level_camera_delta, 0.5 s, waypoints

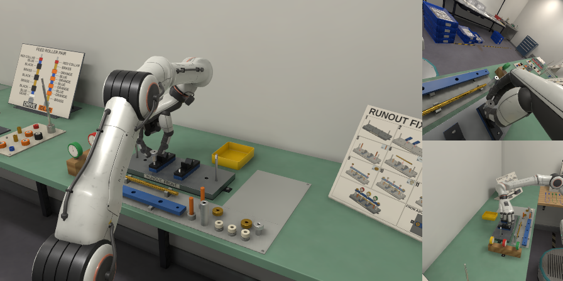R -183 579 1171, -1 100 -2, -100 -1 0, 17, tips 22 48 176, 34 87 178, 9 86 178, -15 61 79, -31 60 72. Base. Camera 651, 0 42 91, 100 0 0

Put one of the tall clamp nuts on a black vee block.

R501510501500500500485t501513496i499494499m500493497r500501500l501500500 B500500500
